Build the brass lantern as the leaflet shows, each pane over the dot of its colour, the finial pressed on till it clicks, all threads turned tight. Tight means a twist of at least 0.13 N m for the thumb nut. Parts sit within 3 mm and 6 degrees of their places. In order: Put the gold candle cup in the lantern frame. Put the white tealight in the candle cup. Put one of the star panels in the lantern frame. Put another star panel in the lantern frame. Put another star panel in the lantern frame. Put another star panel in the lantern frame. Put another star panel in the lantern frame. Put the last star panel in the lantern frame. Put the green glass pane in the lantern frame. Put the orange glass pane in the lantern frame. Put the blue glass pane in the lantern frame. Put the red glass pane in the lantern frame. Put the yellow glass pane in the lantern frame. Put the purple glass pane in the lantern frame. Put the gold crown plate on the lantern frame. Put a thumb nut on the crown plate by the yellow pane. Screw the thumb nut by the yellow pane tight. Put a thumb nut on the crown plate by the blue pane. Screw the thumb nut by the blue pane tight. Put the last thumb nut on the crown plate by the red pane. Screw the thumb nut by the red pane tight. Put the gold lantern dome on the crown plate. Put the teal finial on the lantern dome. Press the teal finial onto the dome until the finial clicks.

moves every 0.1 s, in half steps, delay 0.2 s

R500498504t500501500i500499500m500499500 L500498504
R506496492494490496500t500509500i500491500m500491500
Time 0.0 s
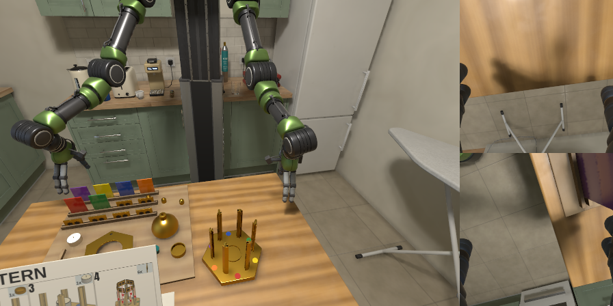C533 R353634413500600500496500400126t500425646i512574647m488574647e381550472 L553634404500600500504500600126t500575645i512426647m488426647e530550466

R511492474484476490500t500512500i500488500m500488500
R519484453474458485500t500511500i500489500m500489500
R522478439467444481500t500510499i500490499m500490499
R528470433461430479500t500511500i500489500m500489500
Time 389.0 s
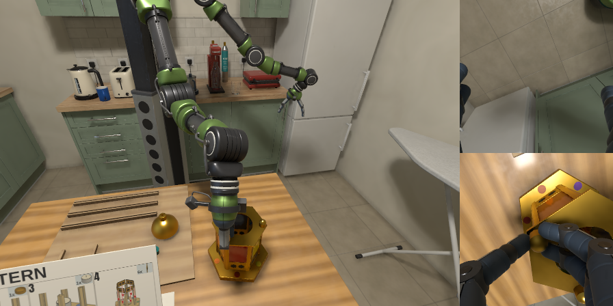C533 R499615333504600506522493597007t500487645i512510645m488511646e459559423 L599632575500600500405500531126t500575645i512426647m488426647e534548571

R496500504500646502500
R498500504500646502500
R498500504500646502500
R498500504500646502500
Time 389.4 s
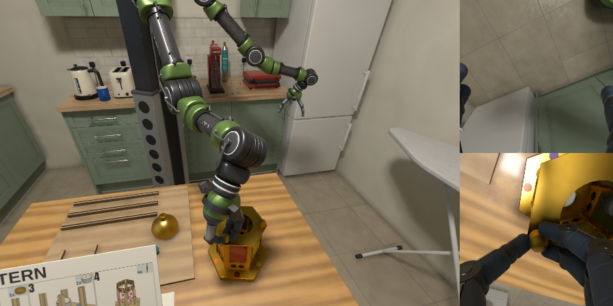C533 R499615334507600502584493553007t500487645i512511645m488511646e466552415 L599632576500600500405500531126t500575645i512426647m488426647e534548571

R498500504502622502500
R498498502502580502500
R498498502
hold
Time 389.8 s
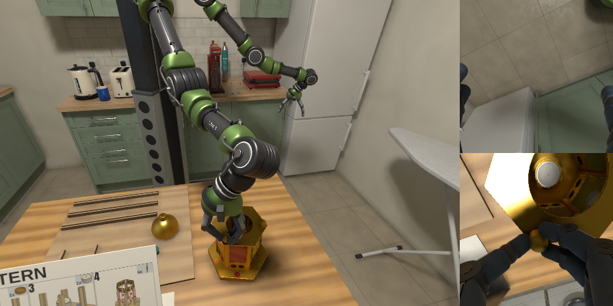C533 R499615334506600497599494489007t500487645i512511645m488511646e469544407 L599632576500600500405500531126t500575645i512426647m488426647e534548571

hold
hold
Rt500511496i500492497m500489495
Rt500504499i500497499m500496499
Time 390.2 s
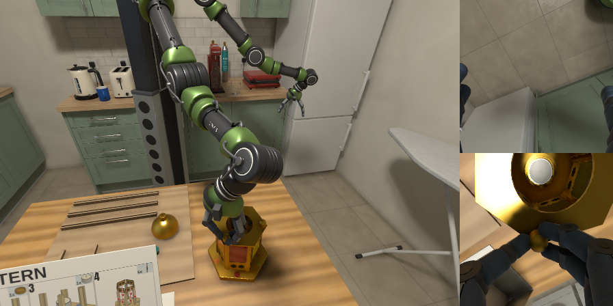C533 R499615334504600497596495472007t500487645i512511645m488511646e470541405 L599632576500600500405500531126t500575645i512426647m488426647e534548571

Rt500499500i500501500m500501500
Rt500498500i500502500m500502500
Rt500497500i500503500m500503500
Rt500496500i500504500m500504500
Ri500504500
hold
Ri500502500m500502500
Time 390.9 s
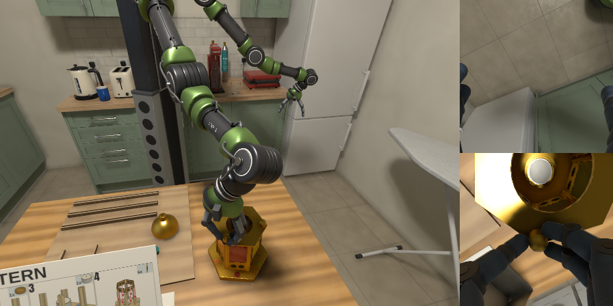C533 R499615334505600497596495472015t500483645i512515646m488515646e470541404 L599632575500600500405500531126t500575645i512426647m488426647e534548571

R498498504t500499500i500502500m500502500
R498498504500492500500t500499500m500502500
R498498502502454506500i500502501
R500498500504408510500t500499500
R500498500502370510500
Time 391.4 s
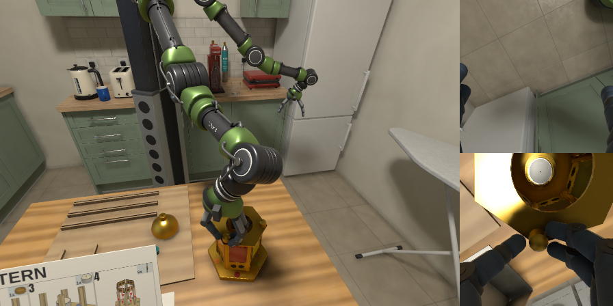C533 R499615334505600497596495474020t500481645i512518646m488518646e470541405 L599632575500600500405500531126t500575645i512426647m488426647e534548571

R498498502500352508500
R496498502498346504500
R496496502498344502500
R496496502498344502500
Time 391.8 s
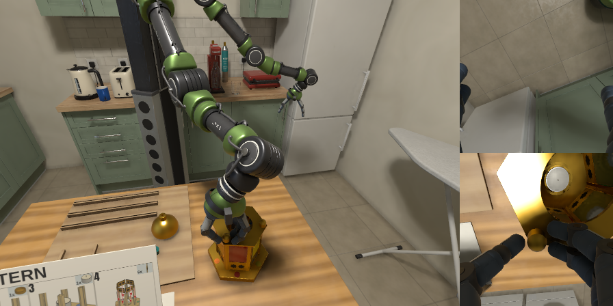C533 R499615333502600501592498539022t500480645i512519647m488519646e467551415 L599632575500600500405500531126t500575645i512426647m488426647e533548571

R498496500498344500500t500504500i500495500m500496500
R498498500498346500500t500505500
R498498498496354500500i500494500m500496500
R498496498496394498500t500505500i500494500m500495500
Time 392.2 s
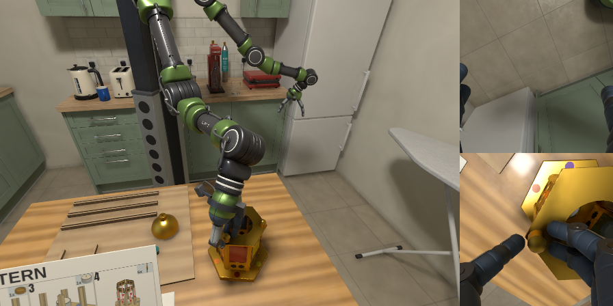C533 R499615334500600502530498595019t500482645i512517647m488517646e459560425 L599632576500600500405500531126t500575645i512426647m488426647e534548571

R498496498496446498500t500499500
R498498500498518498500t500503499i500498499m500499500
R496498502500580500500t500507497i500495498m500496498
R496498502500622500500t500512495i500492496m500492496
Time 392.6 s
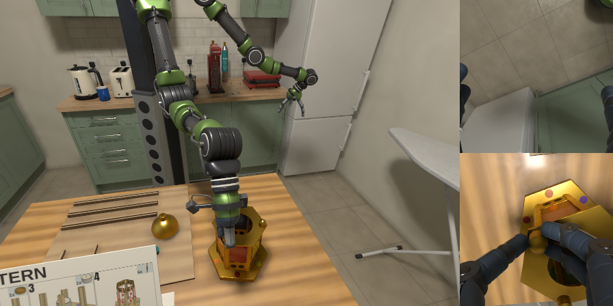C533 R499615333500600501477499597012t500484646i512512647m488514647e455562427 L599632575500600500405500531126t500575645i512426647m488426647e534548571

R496498502500644502500t500512495
R496496502498652502500t500513495i500492497m500491497
R496496502498656502500i500493497
R496496504498658502500
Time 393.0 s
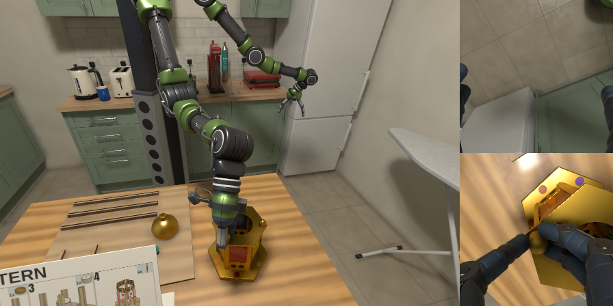C533 R499615333501600502538498593009t500486645i512510646m488513646e461558422 L599632575500600500405500531126t500575645i512426647m488426647e534548571

R498496504498658504500
R498496504500658504500
R498496504502654504500t500510496i500494497m500492497
R498494504502620502500t500504499i500497499m500497499
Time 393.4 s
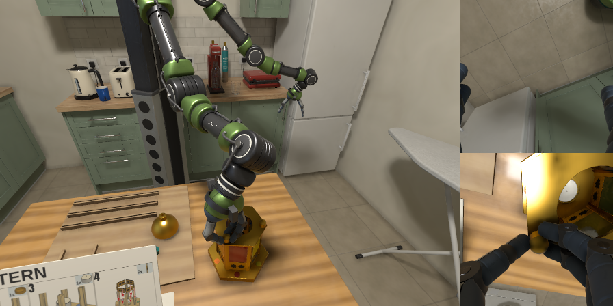C533 R499615334502600500595498533008t500486645i512510646m488513646e469547411 L599632576500600500405500531126t500575645i512426647m488426647e534548571

Rt500499500i500501500m500501500
R496496502502496502500t500499500i500502500m500503500
R496496500500428500500t500498499i500503500m500504500
R496496500500378500500t500497499i500504500m500504500
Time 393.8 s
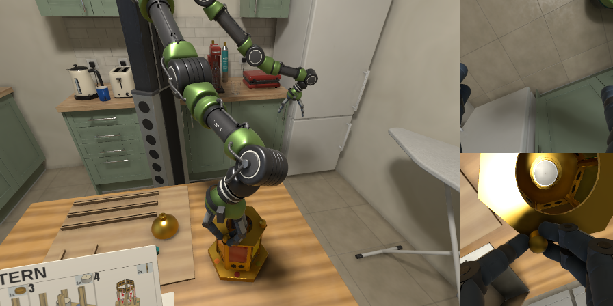C533 R499615334501600499596499473011t500484645i512511646m488513646e473536402 L599632575500600500405500531126t500575645i512426647m488426647e534548571

R496496502500354500500
R496496502500344502500m500502500
R496498502498342502500i500503500
R498498502498342502500t500499501i500503500m500501500
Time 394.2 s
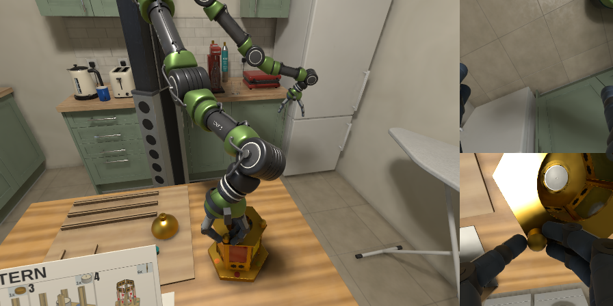C533 R499615333502600501594498533018t500481644i512515646m488517646e468550414 L599632575500600500405500531126t500575645i512426647m488426647e533548571

R498498502498342500500t500500501i500499500m500498500
R498496500498344500500t500508501i500496500m500496500
R498496500496348498500t500504501i500496501
R498496498496382498500t500505500i500496500m500496500
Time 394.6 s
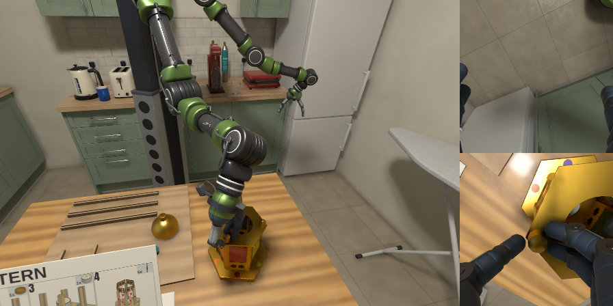C533 R499615334500600502546498589020t500480645i512517646m488518646e462558422 L599632575500600500405500531126t500575645i512426647m488426647e534548571

Rt500498499i500496500m500496500
R498498500498502500500t500504499i500499500m500499500
R498498502500568500500t500508497i500496498m500497498
R496498502500616500500t500513495i500492496m500493497
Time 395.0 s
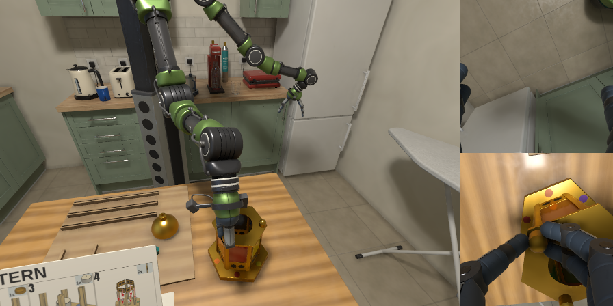C533 R499615333500600501477499597012t500484645i512513647m488513647e455562427 L599632575500600500405500531126t500575645i512426647m488426647e534548571

R496498502500642500500t500509497i500495498m500495498
R496498502498654502500t500510496i500495498m500495498
R496496504498658502500t500511496i500494498m500495498
R496496504498658504500t500512495i500493497m500494498
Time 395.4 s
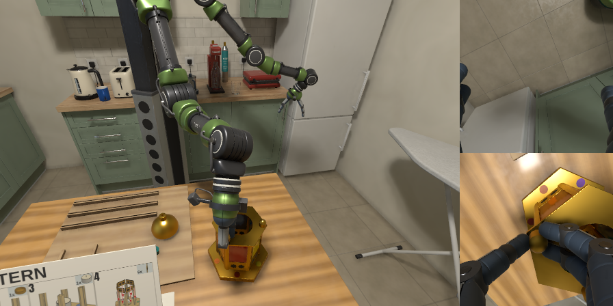C533 R499615333501600502523498597008t500487645i512511646m488512645e459560425 L599632575500600500405500531126t500575645i512426647m488426647e534548571

R496496504498658504500
R498496504500658504500
R498496506500656504500t500511496
R498496506500628502500t500505498i500497499m500497499
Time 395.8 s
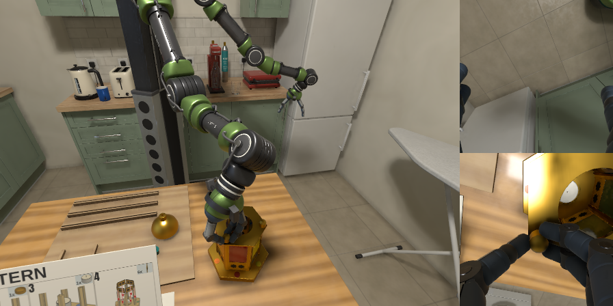C533 R499615334502600500593498537007t500487645i512511646m488512645e469547411 L599632575500600500405500531126t500575645i512426647m488426647e534548571

R498494504502584502500t500500499i500501500m500501500
R496496504502544502500t500499500i500502500m500502500
Rt500498500i500503500m500503500
Rt500497500i500504500m500504500
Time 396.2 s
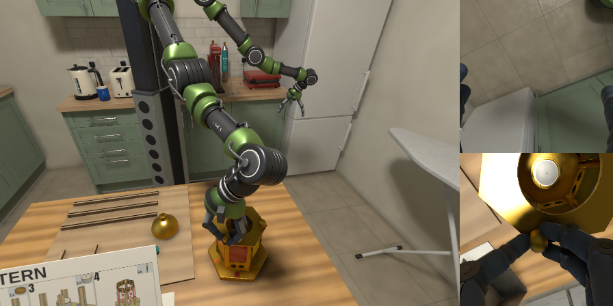C533 R499615334501600499596499473010t500485645i512512646m488512645e473535401 L599632575500600500405500531126t500575645i512426647m488426647e534548571

hold
hold
R498496504t500498500i500503500m500502500
Ri500503501m500502501
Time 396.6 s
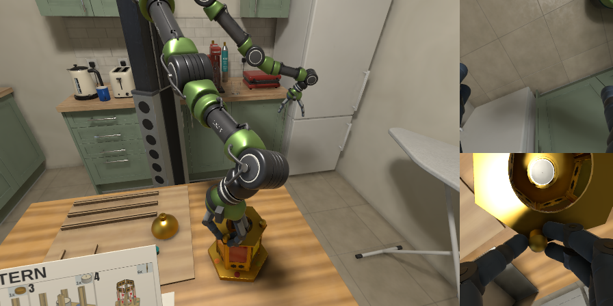C533 R499615334500600500595500468017t500482645i512516646m488516645e473534400 L599632575500600500405500531126t500575645i512426647m488426647e533548571

Rm500502501
R498498504500488500500t500499501m500502501
R498498502500446500500
R498498502500400500500
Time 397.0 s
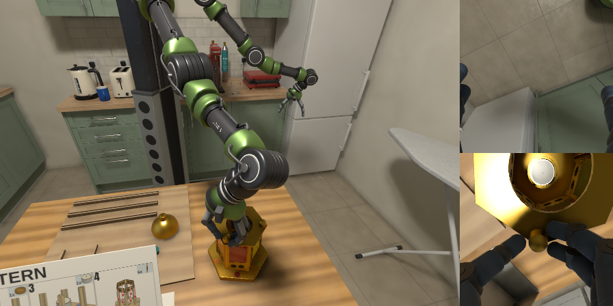C533 R499615334500600500595500469021t500481645i512518647m488518646e473534400 L599632575500600500405500531126t500575645i512426647m488426647e534548571

R498496502498366500500
R496496504498350500500
R496496502498344500500
R496496502498342502500
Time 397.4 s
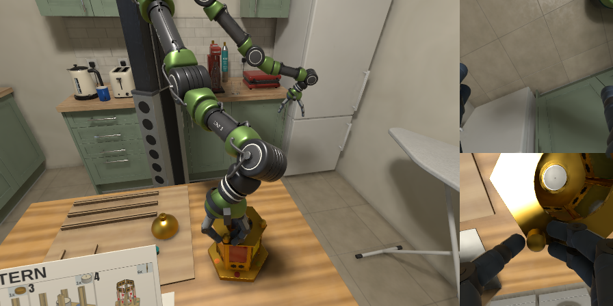C533 R499615333501600500598499519022t500480646i512519647m488518646e471543408 L599632575500600500405500531126t500575645i512426647m488426647e533548571

R496496500498340502500
R496498500498342502500t500506500i500495500m500495500
R498498500498344500500
R498496500496354498500t500506500i500495500m500495500
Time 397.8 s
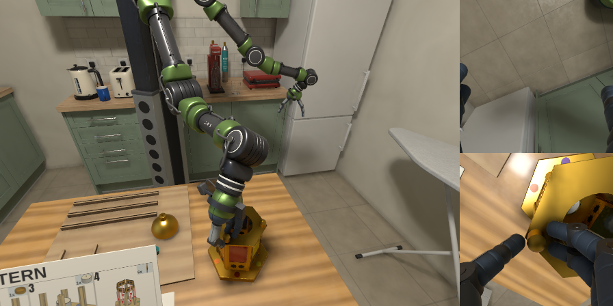C533 R499615334500600502539498592020t500481646i512518647m488518647e461559423 L599632576500600500405500531126t500575645i512426647m488426647e534548571

R500496498496396498500t500501499i500495500m500495500
R498496498496450498500t500505498i500498499m500499499
R498498500498524500500t500509496i500496498m500496498
R496498502500584500500t500512495i500493497m500493497
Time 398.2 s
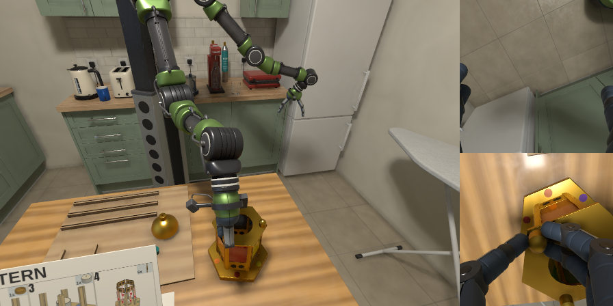C533 R499615333500600501477499597012t500484646i512513647m488513647e455562427 L599632575500600500405500531126t500575645i512426647m488426647e534548571

R496498504500626500500i500493497m500492497
R496496504498646500500t500512495i500493497m500492497
R496496504498654502500
R496496504498658502500
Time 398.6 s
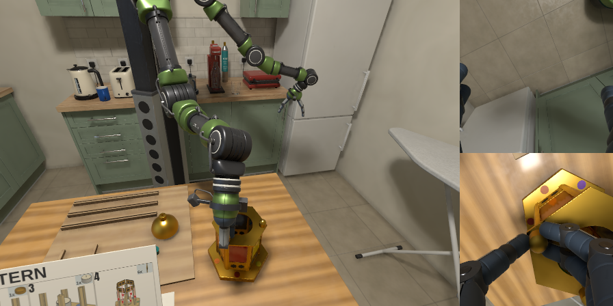C533 R499615333501600502529498596008t500486645i512511646m488511646e459560424 L599632575500600500405500531126t500575645i512426647m488426647e534548571

R496496504498658502500
R498496506500658504500
R498496506500658504500
R498494506502654504500t500509496i500495498m500495498
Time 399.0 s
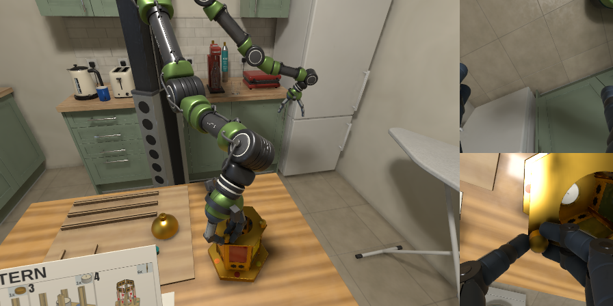C533 R499615334502600500591498541008t500487645i512511645m488511645e468550414 L599632575500600500405500531126t500575645i512426647m488426647e534548571

R498494506500618504500t500504499i500498500m500498500
R496494504502566504500t500499500i500501500m500501500
R498496504502490502500t500499500i500502500m500503500
R498496502500422500500t500497500i500504500m500504500
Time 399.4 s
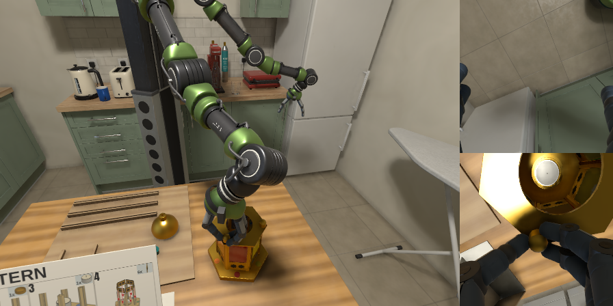C533 R499615334500600499597500474009t500485645i512512646m488511646e473536402 L599632575500600500405500531126t500575645i512426647m488426647e534548571

R498496502500374500500t500497500i500504500m500504500
R496496502500352500500
R496496502500344502500t500500499
R496496502498342502500i500501500m500502500
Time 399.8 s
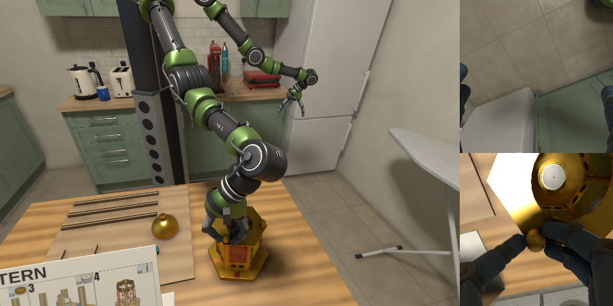C533 R499615333501600500599499515017t500482645i512515646m488515646e471543407 L599632575500600500405500531126t500575645i512426647m488426647e533548571

R496498502498342500500t500499500i500502500
R496498502498342500500t500502501i500498501m500499501
R498498500498344500500t500503501i500497501m500497501
R498496500496350500500t500504501
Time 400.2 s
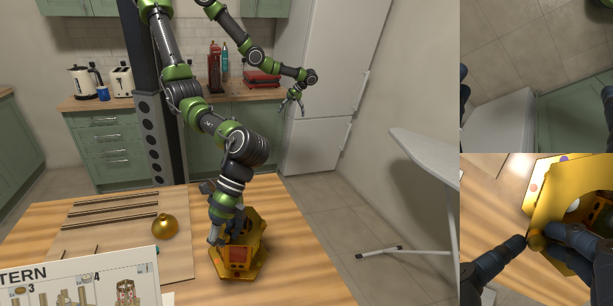C533 R499615334501600502544498590019t500481645i512517646m488517646e461558423 L599632575500600500405500531126t500575645i512426647m488426647e534548571

R498496498496388498500t500500499i500495500m500495500
R498496498496438498500t500503499i500499500m500499500
R498498500498510500500t500506498i500497499m500497499
R496498502500572500500t500511496i500494497m500494497
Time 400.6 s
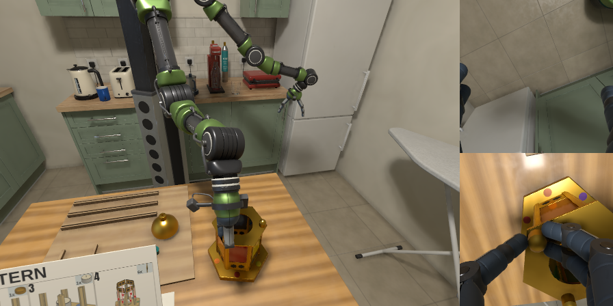C533 R499615334500600501481499598013t500483646i512513647m488513647e456562427 L599632575500600500405500531126t500575645i512426647m488426647e534548571

R496498502500618500500t500512495i500491496m500492496
R496498502498644500500
R496496504498654502500t500512495m500492497
R496496504498658502500
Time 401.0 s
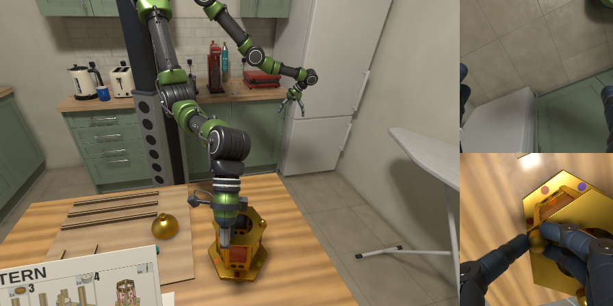C533 R499615333501600502525498597008t500486644i512511646m488512645e459560425 L599632575500600500405500531126t500575645i512426647m488426647e534548571

R496496504498658502500
R496496504498658504500
R498496506500658504500
R498494506500656504500t500510496m500493498
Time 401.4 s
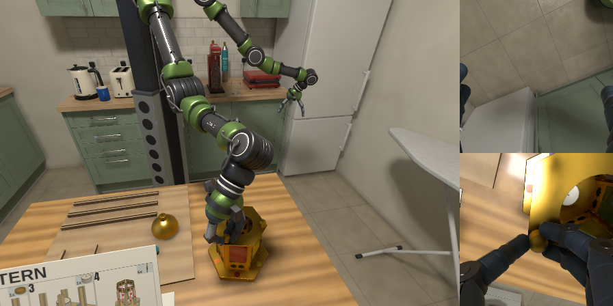C533 R499615334502600500584498554008t500486644i512511646m488512645e465554418 L599632575500600500405500531126t500575645i512426647m488426647e534548571

R498494506502626504500t500505498i500497499m500497499
R496494504502580504500t500500499i500501500m500501500
R496494504502540502500t500499500i500502500m500502500
Rt500498500i500503500m500503500
